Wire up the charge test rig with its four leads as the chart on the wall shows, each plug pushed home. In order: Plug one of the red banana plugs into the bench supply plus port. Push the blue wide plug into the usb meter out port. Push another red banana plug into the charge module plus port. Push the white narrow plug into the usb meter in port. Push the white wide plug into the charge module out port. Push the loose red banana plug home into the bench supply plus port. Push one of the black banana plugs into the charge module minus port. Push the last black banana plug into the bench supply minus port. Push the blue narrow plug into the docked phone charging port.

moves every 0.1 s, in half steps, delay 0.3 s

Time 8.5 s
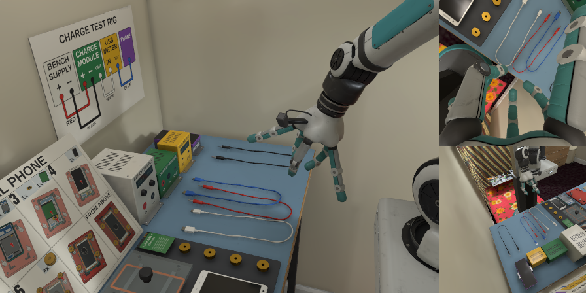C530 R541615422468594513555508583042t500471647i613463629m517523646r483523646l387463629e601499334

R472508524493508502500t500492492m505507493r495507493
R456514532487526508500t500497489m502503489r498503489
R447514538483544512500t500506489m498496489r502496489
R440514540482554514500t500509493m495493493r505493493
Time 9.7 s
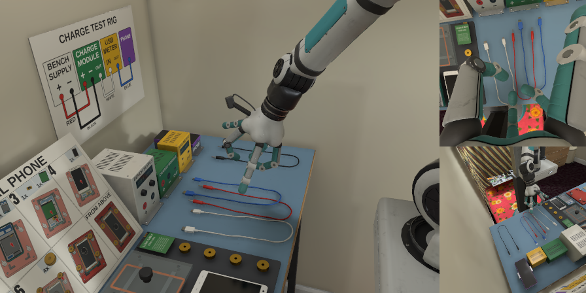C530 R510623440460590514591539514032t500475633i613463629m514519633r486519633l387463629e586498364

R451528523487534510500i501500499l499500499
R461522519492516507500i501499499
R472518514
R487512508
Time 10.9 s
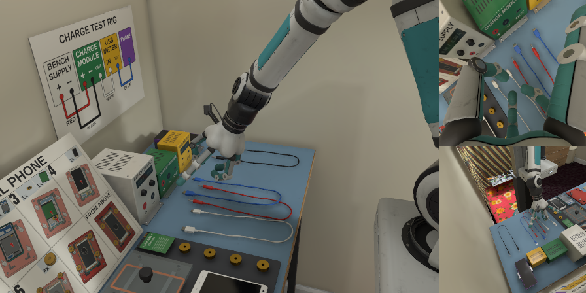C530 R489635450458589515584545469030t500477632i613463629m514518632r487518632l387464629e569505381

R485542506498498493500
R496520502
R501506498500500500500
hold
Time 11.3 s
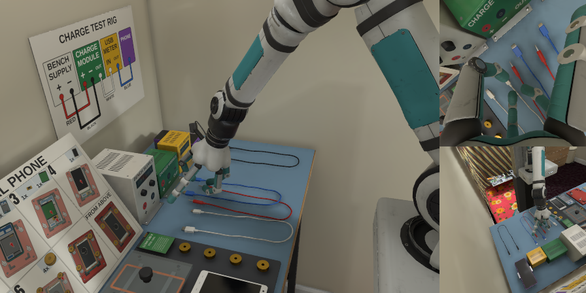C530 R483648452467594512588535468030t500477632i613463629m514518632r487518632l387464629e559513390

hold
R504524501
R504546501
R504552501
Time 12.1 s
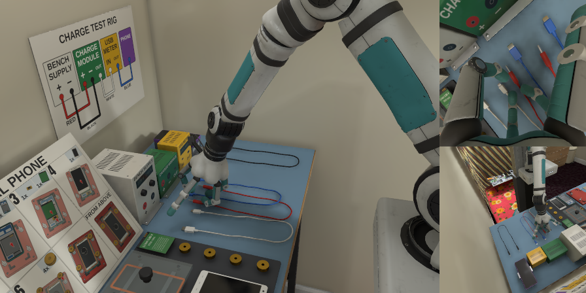C530 R482658452468594512588534468030t500477632i613463629m514518632r487518632l387464629e554518395

hold
hold
hold
hold
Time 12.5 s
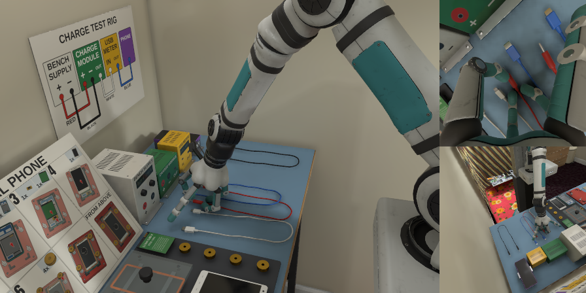C530 R482662452468594512588534468030t500477632i613463629m514518632r487518632l387464629e551521397

R506506499
R506508499
R504510498
R504510498m500501501r500502501
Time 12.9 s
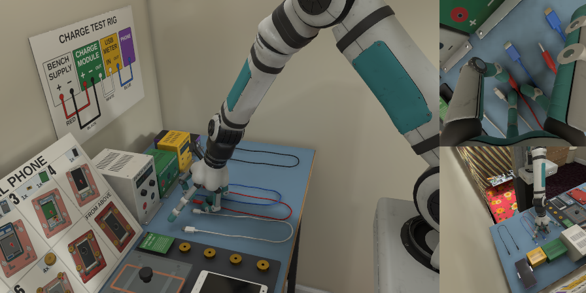C530 R482662452468594512588534468030t500477632i613463629m514518632r487518632l387464629e551521397

hold
Rm500502501
Rr500503502
hold
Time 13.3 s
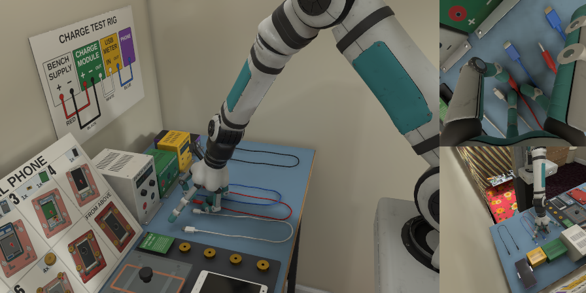C530 R482662452469594512589533468029t500477632i613463629m514517632r486517632l387464629e551521397

Rt500503500m498499501r502499501
R504510498t500505501m497497501r503498501
Rr503497501
Rt500505500m496497500r503497500
R502510501t500505500m496497500r504497500
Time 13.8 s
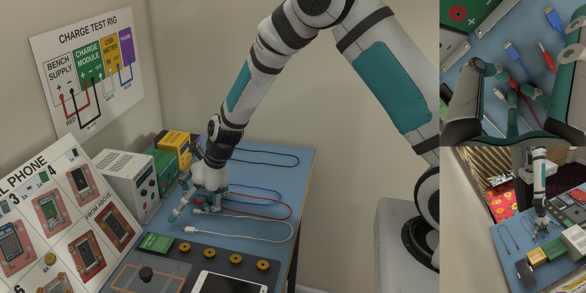C530 R482662452469594512589533468028t500477632i613463629m514517632r487517632l387464629e551521397

Rt500505500m496497500r504497500
Rt500505500m496497500r504497500
Rt500505500m497496500r503497500
Rt500504501m499500500r503496500
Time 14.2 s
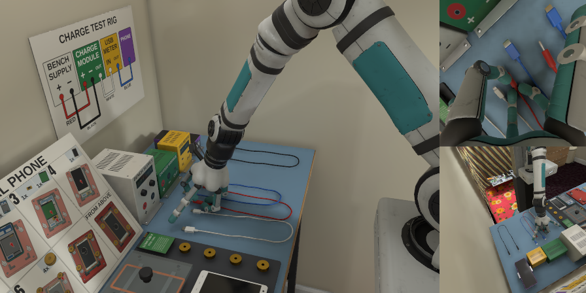C530 R482663452469594512589533468018t500484633i613463629m511514633r489514632l387464629e551521397

Rt500503501r500501499
Rt500503502m500501499r500501499
Rt500503502
hold
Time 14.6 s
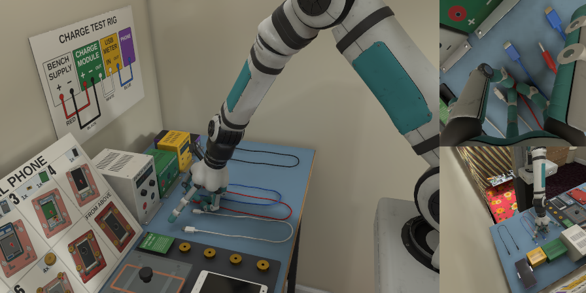C530 R482663452469594512588534468010t500490631i613463629m509511634r491511633l387464629e551521397

Rt500498503m499499499
Rt500499501i499501501m497497497r503497497l502500502
Rt500502499i496502504m495494495r505494495l506501505
Rt500504497i494502505m494492494r506493494
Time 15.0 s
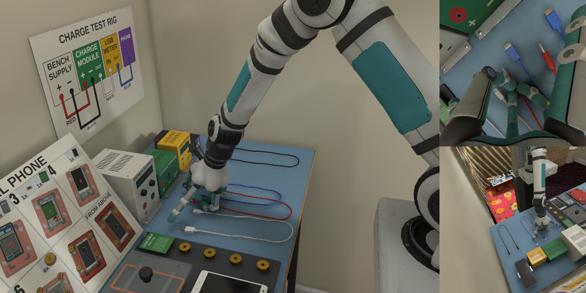C530 R482663453468594512588534468007t500496629i613463629m509512633r491512633l387464629e551521397

Ri494502505m494493494l506502505
Ri494502505l506502505
R503508500t500502500i494502505r506495495l506502505
R503510500i494502505l506502505
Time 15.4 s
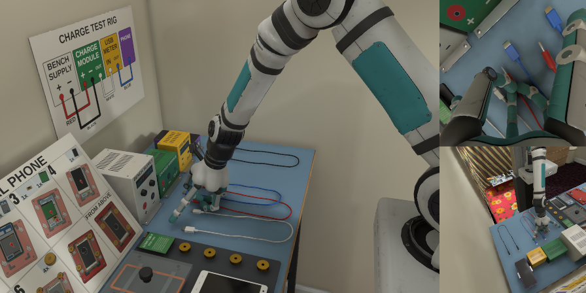C530 R482663452469594512588533468003t500498626i609465633m509509632r491509632l392465634e551522397

Ri494502504l506502504
Rm493495495l504501502
Rl502501501
Ri496501502l503501502
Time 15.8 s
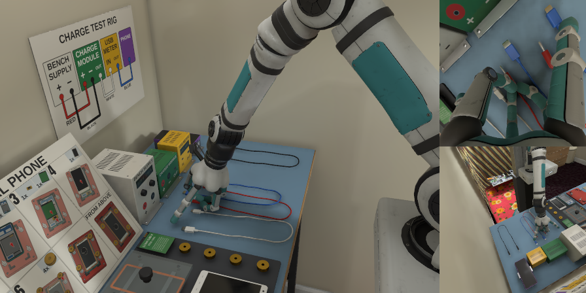C530 R482663452469594512589533468002t500498627i602467638m509509632r491509632l398467639e551522397

R503510500i495501503l505502503
Rt500503499i494501503r506495495
hold
hold
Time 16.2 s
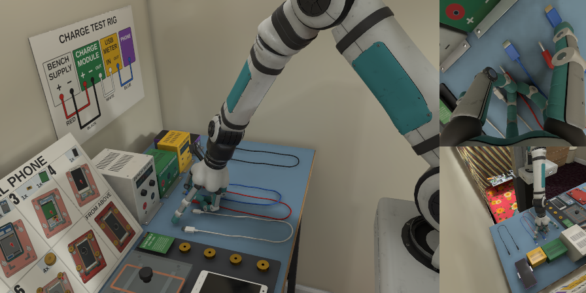C530 R482663452469594512589533468002t500498627i597469641m509509632r491509632l403468641e551522397

Ri497501501m493495494r506494495l502501501
hold
Ri497501501m493495494r506495495l502501501
Rl502500501
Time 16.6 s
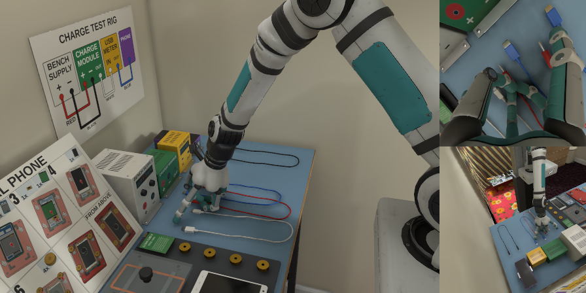C530 R482663452469594512589533468001t500498628i592470644m509508632r491509632l407470644e551522397

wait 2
R503504500500500503500
R504498498501500506500
R506492499
R506482499
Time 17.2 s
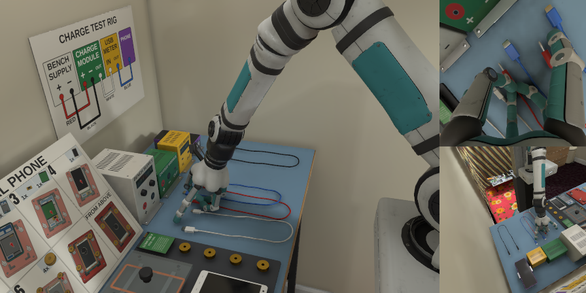C530 R482663452469594512589533468001t500498628i589471645m509508632r492508632l410470645e551522397

R506474499
R504470498t500496505i524493484m499502501r501502501l478493484
R504466498t500500505
R504462498
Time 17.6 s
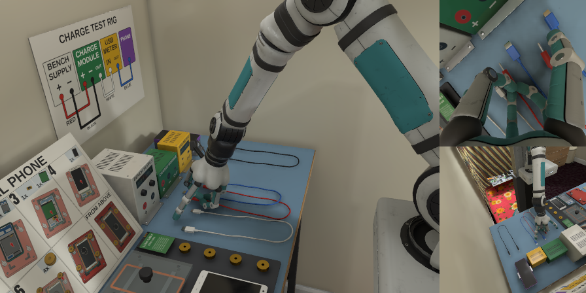C530 R482660452467594512588535468001t500498628i589471645m509508632r492509632l410470645e552520396

R506460499t500503502
R506464499t500501498i501499499m496496497r504496497l498500499
R504478498t500504494i497501503m494493494r506493494l502501503
Rt500507492i494502505m492490492r508490492l506502505
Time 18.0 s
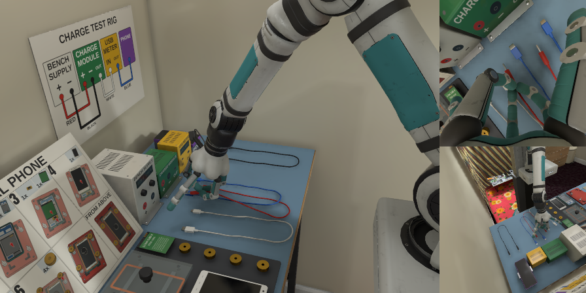C530 R482652452467594512588535468004t500498632i611464630m509511634r491511634l389464631e555516393

Ri494502505l506502505
Ri494502505l506502505
Ri494502505l506502505
Ri494502504l506502505
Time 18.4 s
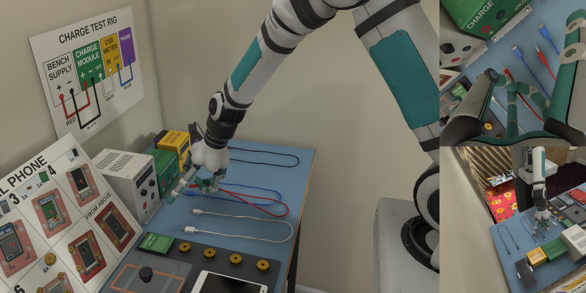C530 R482648452467594512588535468001t500499630i608465633m509509633r492509633l392465633e558514391

Ri494502504l506502504
R501502498i494502504l506502504
Ri493502504
Ri493502504l505501503
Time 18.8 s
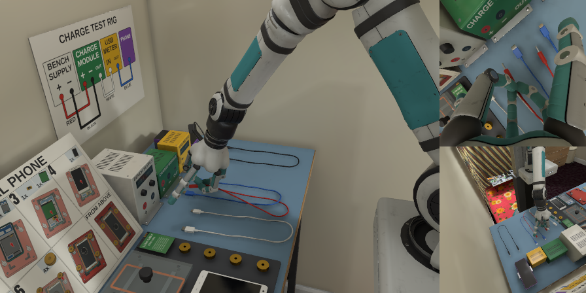C530 R482648452467594512588535468001t500499630i601467638m509509633r492509633l398467638e558514391

R504500498i494502503
Ri495502503
Ri498501501l497499498
Ri498501501m494494494r505495495l499500499
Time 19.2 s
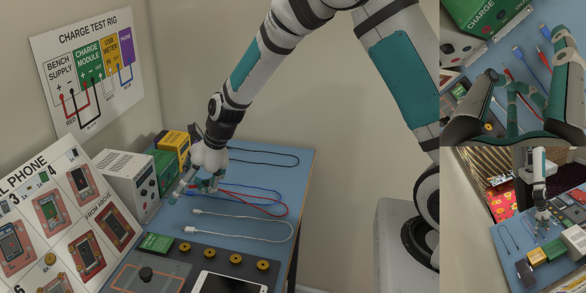C530 R482648452467594512588535468001t500499630i594470643m509509633r492509633l404469642e557514391

Ri491503504l509503504
Rl509503505
Ri491503504l509503504
Ri491503503l509503504
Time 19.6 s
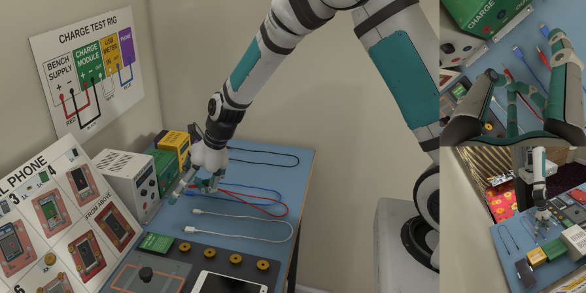C530 R482648452467594512588535468001t500499630i590471645m509509634r492509633l404469642e558514390

Rt500506495i491503503l509503504
Ri491503503l509503503
Ri491503502l509503503
Ri491503502l509503503
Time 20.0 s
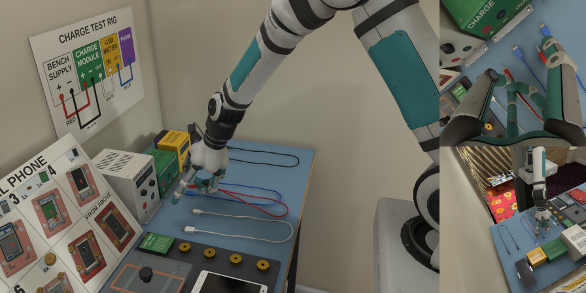C530 R482648452467594512588535468001t500499630i579475650m509509634r492509634l416472648e558514390

hold
hold
hold
R506498499i478507501l522508503
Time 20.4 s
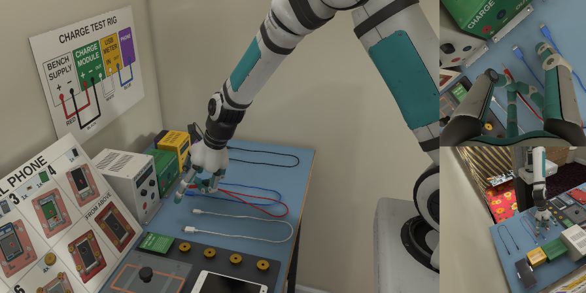C530 R482648452467594512588535468001t500499630i568478652m509509634r491509634l427476652e558514390

R506496499
R503494500i478507500l522507502
R503494500i478507497l522507499
R504494498i479507496l522507497
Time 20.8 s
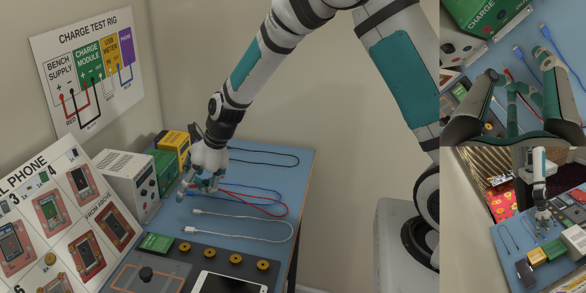C530 R482648452467594512588535468001t500499630i557482654m509509634r491509634l438480654e558514390

R504494498i479507495l522507496
Ri484505495l518506495
Rl513504495
R504500501l509503495
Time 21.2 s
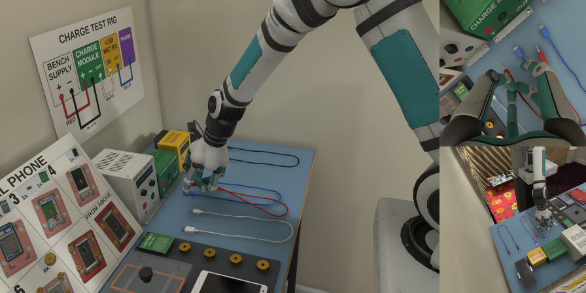C530 R482646452467594512588535468001t500499631i531490651m509509634r491509634l465489654e558513390

hold
hold
R504502498
hold
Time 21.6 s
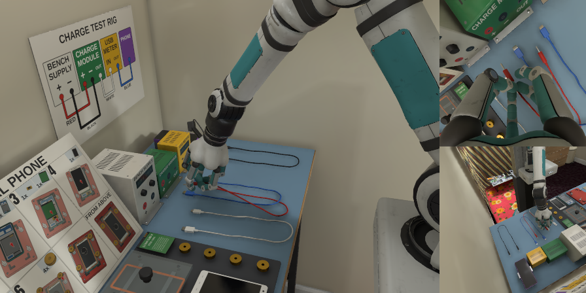C530 R482646452467594512588535468001t500501629i518494647m509508633r491509634l481494648e558513390

R506498499500500500500
R507494500500500497500
R507494500
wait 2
Rt500499500i510497504m498500499r502500499l490497504
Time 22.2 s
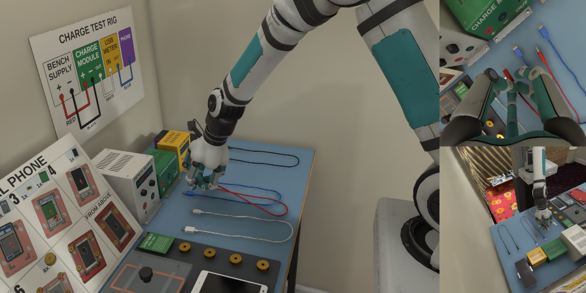C530 R482645452468594512588534468001t500501629i518494647m509508633r491509633l482494647e559513389

Rt500475513i568478500m496498497r504497497l431478500
Rt500457515i593470482m498500499r502500499l407470482
Rt500465509
Rt500480505m497499498r503499498
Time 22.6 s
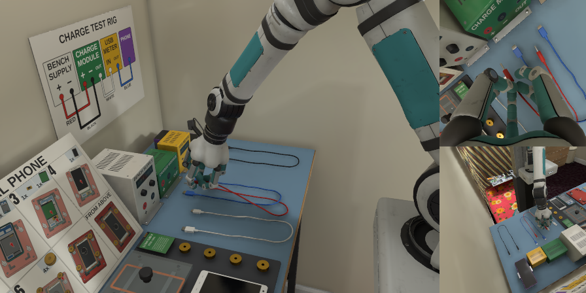C530 R483645452468594512588534468001t500501629i519494648m509508633r491509634l481494647e559512389

Rt500501500i509497493m495496496r505495496l491497493
Rt500511496i495501503m492492493r508491493l506502504
Rt500512494i494502505l506502505
Rt500510491i494502505m489491494r510491494l506502505
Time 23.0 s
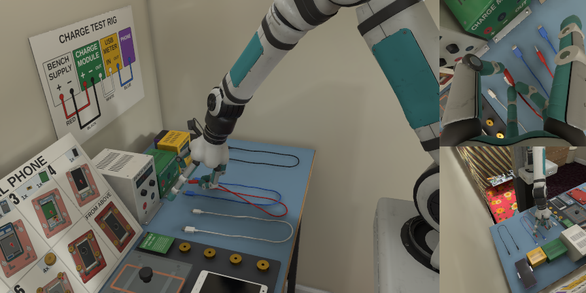C530 R483645452468594512588534468025t500462642i608465634m508508633r492508633l392465633e559512389

Rt500516486i494502504m487488494r513488494l506502504
Rt500517483i494502504m487488494l506502504
Ri494502504l507502504
Ri493502504m487489489l507502504
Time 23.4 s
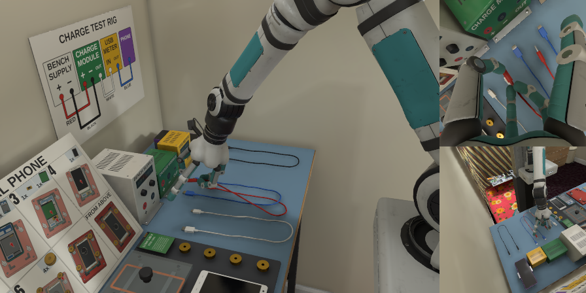C530 R483645452468594512588534468018t500465642i604466636m508504632r493504631l396466636e559512389

Rt500515489i493502504r513488487l507502504
hold
Rt500513492i495502503l505502503
hold
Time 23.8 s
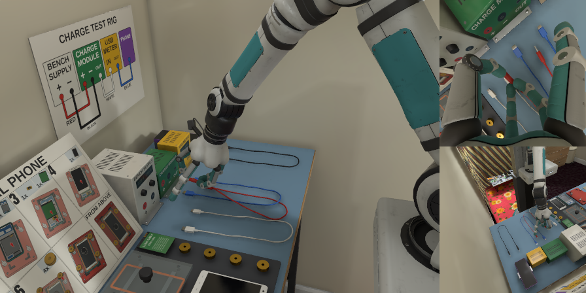C530 R483645452468594512588534468016t500468634i597469641m508503638r493504638l404469641e559512389

hold
hold
hold
hold
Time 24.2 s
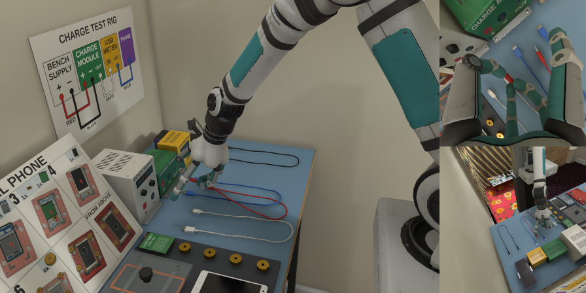C530 R483645452468594512588534468016t500468634i591471645m508503638r493504638l410471645e559512389

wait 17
R503520500
R503538500
R503546500
R504546498
R504542498
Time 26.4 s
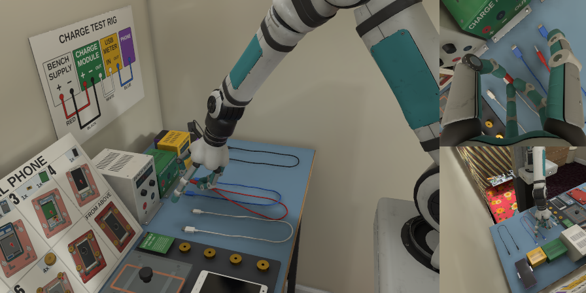C530 R483648452469594512588534467016t500468634i589471645m508503638r493504638l411471645e558513390

R504538498
R506530499
R507522498
R507514498
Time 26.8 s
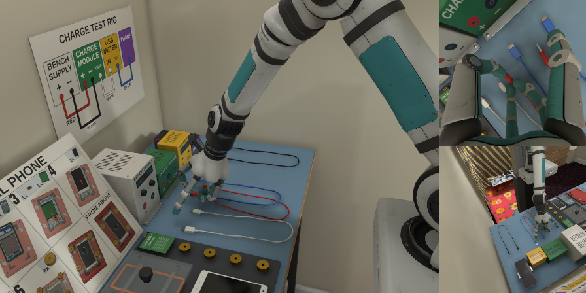C530 R482657452469594512588534467016t500468634i589471645m508503638r493504638l411471645e554518394

hold
hold
hold
Rt500507496m493494494r507494494
